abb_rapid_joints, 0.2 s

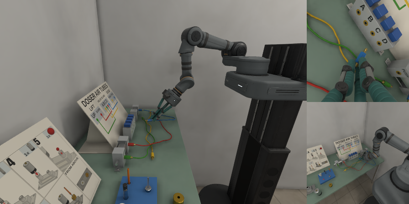R joints 79 -95 69 119 20 -56 106, 555 -43 78, 64 11 -76, 75 12 65, 9. Torso joints 968. Base. Camera 540 780 477, 2 -94 -34, -100 -2 1
MoveAbsJ [78.6,-94.7,68.6,118.7,20.5,-55.9,106.2], vmax, fine, tool0;
g_MoveTo 9.4;
Set_torso [967.6];
Set_base [0.0,0.0,0.0];

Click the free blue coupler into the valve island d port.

MoveAbsJ [74.5,-93.7,71.6,112.9,30.4,-52.9,105.7], vmax, fine, tool0;
g_MoveTo 0.0;
Set_base [0.1,0.0,0.0];
